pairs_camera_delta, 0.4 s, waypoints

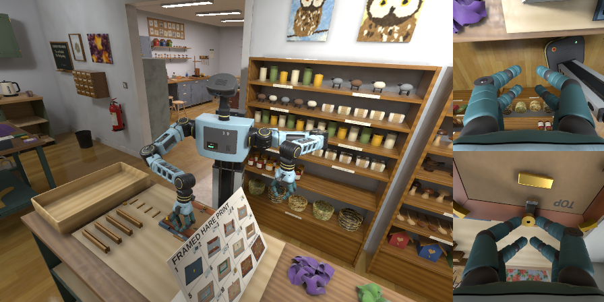R -202 344 955, -12 97 23, 92 19 -33, 20, tips 18 -18 131, 19 18 130, -19 9 127, -19 -9 128. L 254 195 966, -4 90 42, -82 -27 51, 21, tips 18 19 131, 19 -19 131, -19 -19 131, -19 19 131. Base. Camera 787, 4 -91 -42

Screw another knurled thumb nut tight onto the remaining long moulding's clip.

R: position x=+2 y=-4 z=-3 rotation rx=+0.3 ry=-6.1 rz=-2.8 grip=+1 thumb thumb_x=+1 thumb_y=+0 thumb_z=+0 index index_x=+0 index_y=+1 index_z=+0 middle middle_x=+0 middle_y=+9 middle_z=+3 ring ring_x=+0 ring_y=-9 ring_z=+3 | L: position x=+0 y=+0 z=+0 grip=-1 thumb thumb_x=+0 thumb_y=+0 thumb_z=+0 index index_x=+0 index_y=+0 index_z=+0 middle middle_x=+0 middle_y=+0 middle_z=+0 ring ring_x=+0 ring_y=+0 ring_z=+0 | base forward=+0 left=+0 turn_left=+0.0
